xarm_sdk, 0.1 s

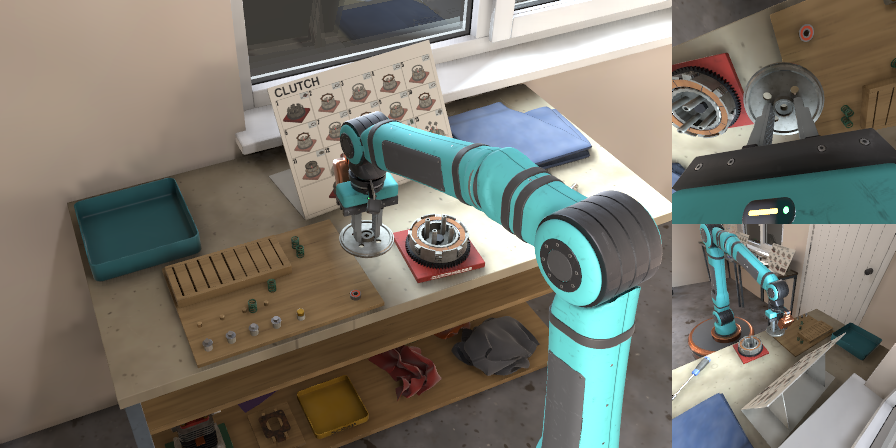R 658 -133 101, 0 1 -100, 39 92 1, 28. Camera -161 671 1103, 57 -50 -65, -68 -74 -2
arm.set_servo_cartesian([657.9, -133.2, 101.2, 179.5, 0.0, 157.0])
arm.set_gripper_position(218)

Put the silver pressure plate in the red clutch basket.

arm.set_servo_cartesian([620.2, -209.8, 113.8, 180.0, -0.1, 155.4])
arm.set_gripper_position(2)
